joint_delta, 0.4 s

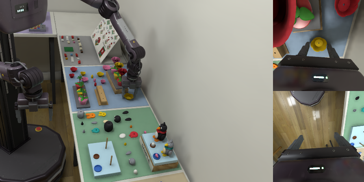R joints -10 2 -2 117 5 -107 42, 390 -223 174, 0 0 -100, 71 71 0, 110. L joints 64 37 -104 50 -54 2 56, 526 353 29, -1 0 -100, 77 64 -1, 62. Torso joints 877. Base. Camera 1048 -773 975, -32 74 -59, 85 49 16

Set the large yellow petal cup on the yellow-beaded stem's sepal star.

L495497500492506502497500 B500500500
